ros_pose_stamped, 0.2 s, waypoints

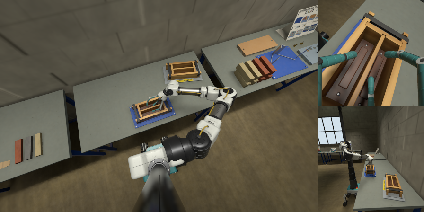R 434 -71 95, -11 66 -75, 99 10 -6, 70, tips 0 -42 199, 36 20 199, -36 21 199. Base. Camera 29 -25 1155, 35 -10 -93, -28 -96 0
pose: {position: {x: 0.4336, y: -0.0709, z: 0.0951}, orientation: {x: -0.635, y: -0.685, z: -0.219, w: 0.280}}
gripper: {position: 0.0704}
thumb: {thumb_x: 0.0000, thumb_y: -0.0422, thumb_z: 0.1993}
index: {index_x: 0.0358, index_y: 0.0205, index_z: 0.1992}
middle: {middle_x: -0.0359, middle_y: 0.0206, middle_z: 0.1993}
base: {forward: 0.0000, left: 0.0000, turn_left: 0.000}

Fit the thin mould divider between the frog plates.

pose: {position: {x: 0.4116, y: -0.0748, z: 0.1451}, orientation: {x: -0.633, y: -0.689, z: -0.220, w: 0.276}}
gripper: {position: 0.0797}
thumb: {thumb_x: 0.0000, thumb_y: -0.0463, thumb_z: 0.1993}
index: {index_x: 0.0399, index_y: 0.0232, index_z: 0.1992}
middle: {middle_x: -0.0406, middle_y: 0.0235, middle_z: 0.1993}
base: {forward: -0.0007, left: -0.0004, turn_left: 0.000}
